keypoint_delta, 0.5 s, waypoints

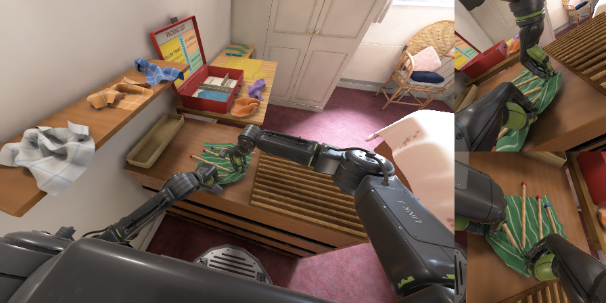R 52 575 374, 20 93 -32, -48 38 79, 0, tips 15 45 122, 21 56 125, 4 56 124, -13 53 122, -28 54 109. L -52 585 324, 21 97 9, -26 15 -95, 0, tips 14 -38 125, 21 -51 126, 4 -49 126, -12 -47 122, -28 -49 109. Base. Head 12 50. Camera 1315, 0 77 64, 100 0 0

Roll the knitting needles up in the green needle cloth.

R503497497497501500497501501t502510496i499491497m500498499r500500500l500500500 L500500500t501491498i499506498m500503499r500500500l500500500 B500500500 E499500
